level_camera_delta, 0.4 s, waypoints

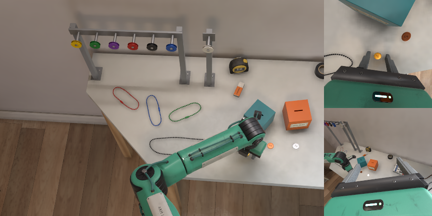R 514 1310 516, -41 40 82, 88 -6 47, 110. L 154 1659 572, 0 100 0, 85 0 -52, 45. Camera 1672, -8 91 41, 100 9 0

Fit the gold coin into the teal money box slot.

R500500500 L501500503500500500500
